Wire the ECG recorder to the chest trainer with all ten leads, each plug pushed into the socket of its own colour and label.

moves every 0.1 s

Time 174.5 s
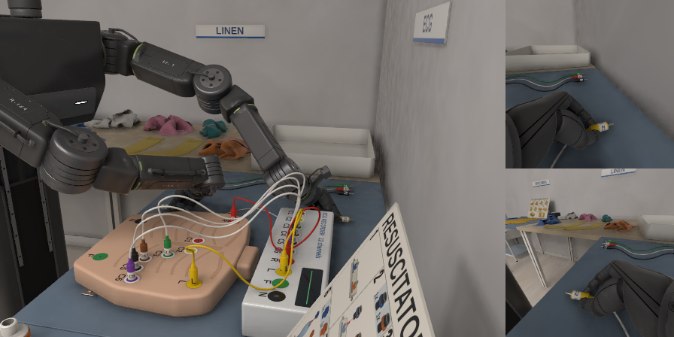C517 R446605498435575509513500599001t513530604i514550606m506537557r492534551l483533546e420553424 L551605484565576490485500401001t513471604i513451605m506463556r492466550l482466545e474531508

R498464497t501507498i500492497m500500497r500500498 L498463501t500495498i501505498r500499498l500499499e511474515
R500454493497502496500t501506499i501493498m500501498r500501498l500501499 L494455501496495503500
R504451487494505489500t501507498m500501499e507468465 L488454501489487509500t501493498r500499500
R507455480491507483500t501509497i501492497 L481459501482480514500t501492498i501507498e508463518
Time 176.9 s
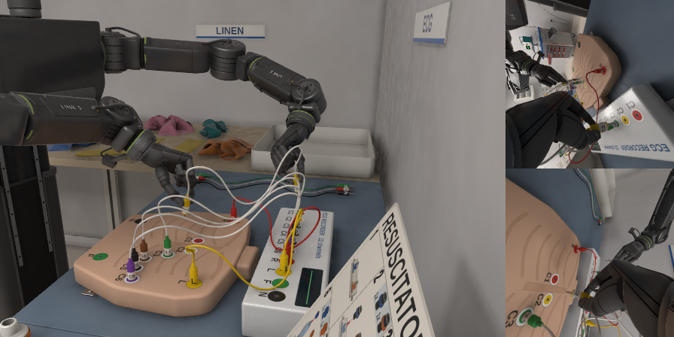C517 R468576433542575449575503566001t514529605i513549606m506538553r491536547l482535543e399523374 L522572457532570436594486532002t513471604i513451605m506462553r491464547l481465543e480517540

R503525483491506486500e495525502 L503519490484483511500
R501526490495504491500 L502523495490489507500
R500523495t502511496i502489496m500500499 L501521498t502488496
R499516498t502507498i501493498 L500515499t502492498i501508497
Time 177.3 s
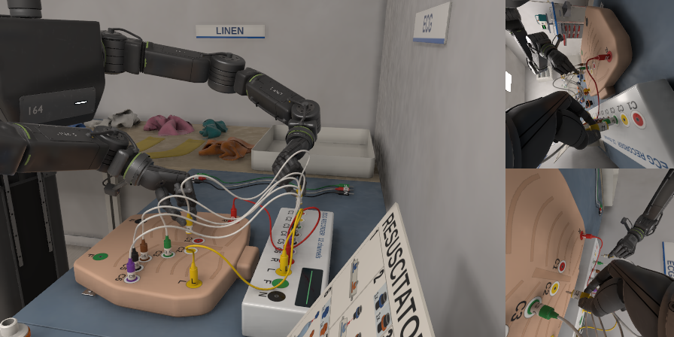C517 R469583428548565441578498562001t514529605i513549606m506538553r491536547l482535543e398530375 L523578454535564432589501546002t513471604i513451605m506462553r491464547l481465543e479525541

R499510499499500499500i500494498m500500501r500499501 Lt502495499i501505499m500500501r500500501l501501500
Rt500507498m500500502r500499502l500499501 Lm500500502l501501501
Ri501494498m500500503 L498501500r500501502l501501502
Rl500499502 Lt500495499i501506498m500501502
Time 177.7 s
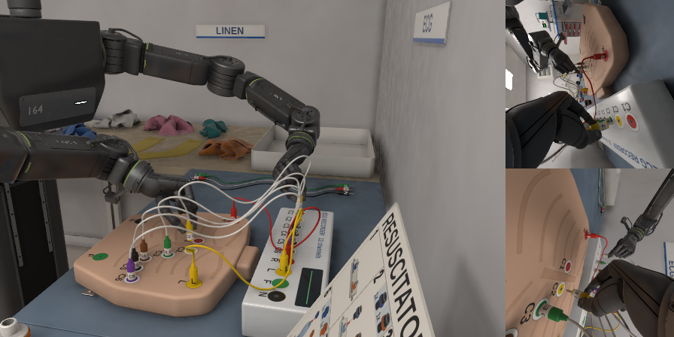C517 R469586428548564441578498562002t515529605i513550606m506537554r492535549l482534544e398532376 L523580454536563431588501547003t515471605i513450606m506462554r491464548l482466544e478527541

hold
hold
hold
hold
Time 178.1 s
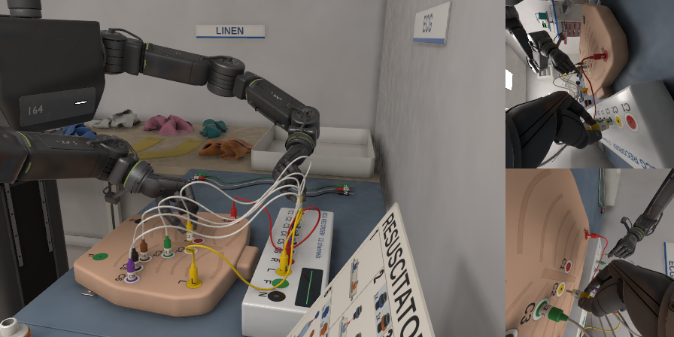C517 R469586428548564441578498562002t514529605i513550606m506538556r491535549l482534545e398532376 L523581454536564431588501547002t514472605i514451606m506463555r491465549l482466545e478527541

R500501501499500502500 L499501500500500498500
R500503501498500503500 L498503500500500496500
R500504501 L498504500
R500505500499500502500 L498504500
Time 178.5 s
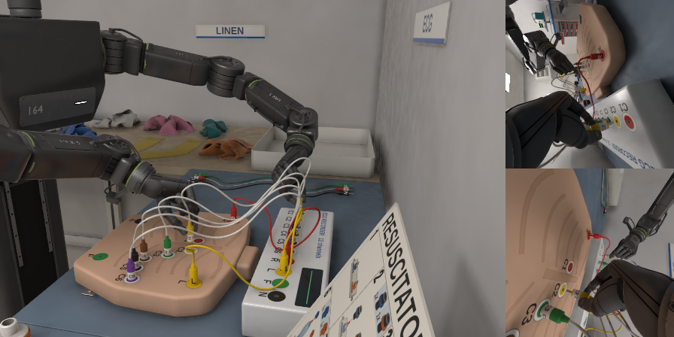C517 R470587428547565440578501562002t514529605i513550606m506538556r491535549l482534545e399532376 L523582454537562431588499547002t514472605i514451606m506463555r491465549l482466545e478527541

R499505500 L499504500
R499505500 L499504500
L499504500
R499503501
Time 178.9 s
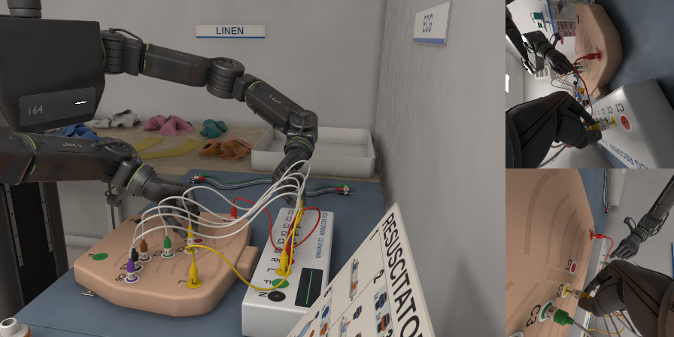C517 R470588428546565440578502562002t514529605i513550606m506538556r491535549l482534545e399533377 L523583454538562431588498547002t514472605i514451606m506463555r491465549l482466545e478528541

hold
L498500500
hold
hold
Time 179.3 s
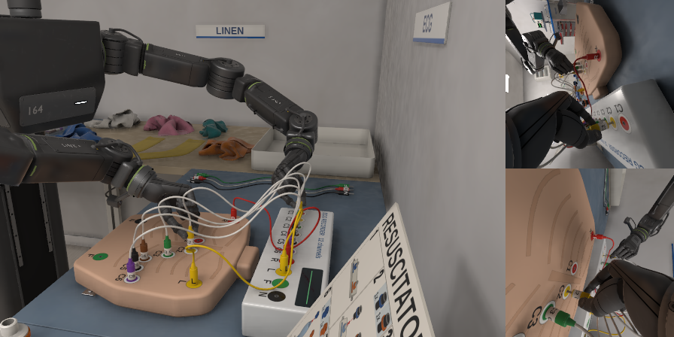C517 R470589428546565440578502562002t514529605i513550606m506538556r491535549l482534545e399533377 L523584454538562431588498547002t514472605i514451606m506463555r491465549l482466545e478528541

hold
hold
Rt500508498i501491498m500499501r500500501 L499500500t500492498i501507498m500500501r500500501
R499500500t501513496i502486495m500499500 Lt501487496i502511496
R499502499t502515495i503484494m500500499r500500499l501501499 L499502500t501485494i502514494m500499499r500499499l500500499
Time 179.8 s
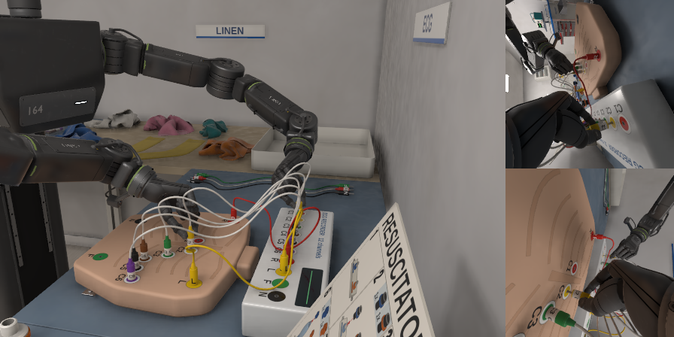C517 R470589428546565440578502562001t514530605i513550606m506537556r491535550l482534545e399533377 L523584454538562431588498547001t514471605i514451606m506463556r492465550l482466545e478528541

R499504499m500500498r500501498l501501498 L499503501i502515494r500499498
R499505499t502516494i503484494 L500505501t501485494i502516494m500500498
R498506499t502519493i503481492m500501498r500501498l500500499 L500506500m500500498r500500498l500499499
R498507498t502522491i503478490 L501506500t502482493i503519492
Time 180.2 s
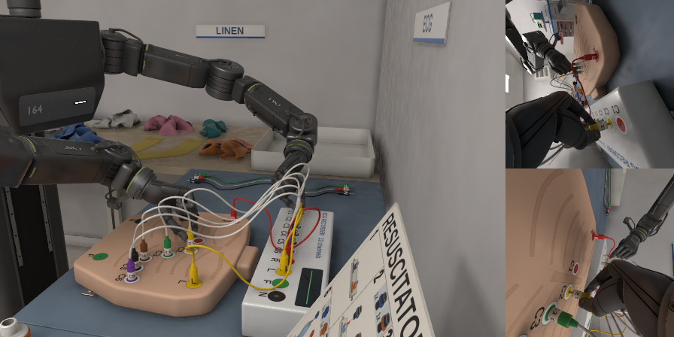C517 R470590428547565440578502562001t513530605i513549606m506537554r492536548l482535543e399534377 L523585454538562431588498547001t513471604i513451606m506463554r492464548l482465544e478529540

R499508498t503525489i505475488l500500499 L501506500t503479492i504522490
R499507498t505528487i506473486 Lt503476490i504525488
Rt505530484i507470483 L500503500t505474488i502528485
Rt505531483i507469482 Lt506471486i504530483
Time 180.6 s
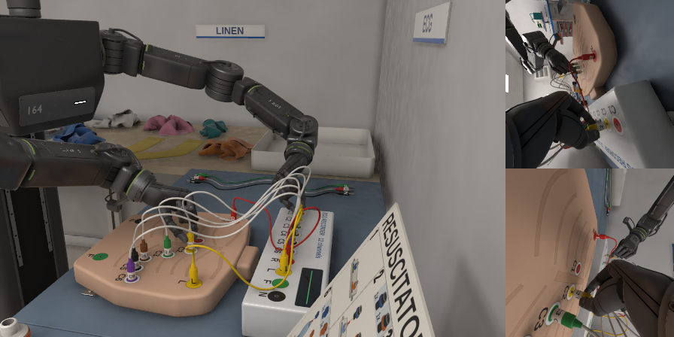C517 R470591428547565440578502562000t513531604i513549606m506538553r492536547l482535543e399534377 L523586454538562431588498547000t512470604i513451606m506463553r492464547l482465543e478530539

Lt507470485i506531482
Rt505530484 Lt507470484
hold
hold
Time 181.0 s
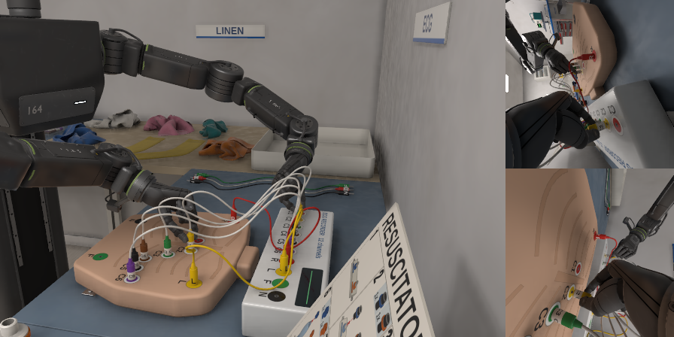C517 R470591428547565440578502562000t513531604i513549606m506538553r492536547l482535543e398534377 L523586454538562431588498547000t512469604i513451606m506463553r492464547l482465543e478530539

hold
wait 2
R499501499t503518493i504481492 L499500500t504483493i504519492
R499498500t500502500i500498500 L499498500t500498500i500502500
R500495501t500499500i500501500 L498495499t500501500i500499500
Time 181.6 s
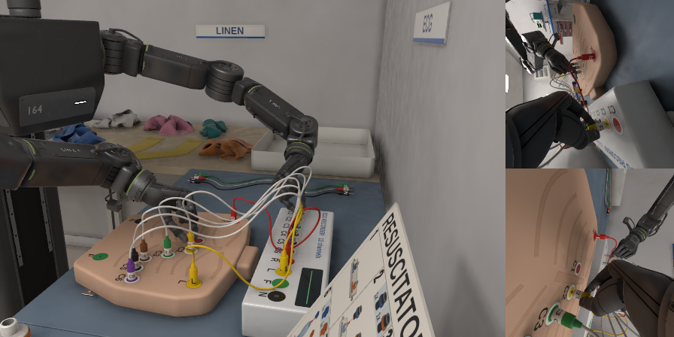C517 R470591428547565440578502562001t513530605i513550606m506538553r492536547l482535543e399534377 L523586454538562431588498547001t512470604i513450606m506463553r492464547l482465543e478530539

R501492501t500499500i500501500e504493500 L498491499t500501500i500499500
R501489501t500499499i500501499 L498488499t500501499i500498499
R500488501t500498499i500502499 L498487500t500502499i500498499
Rt500496499i500505499m500500502r500500501l500499502 L498490500t500504500i500496500m500501502r500501502l500500501
